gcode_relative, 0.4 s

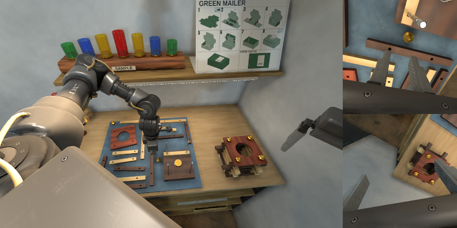R 404 -155 468, 0 0 -100, 19 98 0, 110. L 392 318 110, 0 0 -100, -78 -62 0, 31. Base. Head 32 46. Camera 119 44 762, 59 37 -72, 53 -85 0

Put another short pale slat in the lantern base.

T2 G91 G1 X-55.5 Y72.0 Z-24.8 A-0.1 B-0.1 C1.5 S30.9
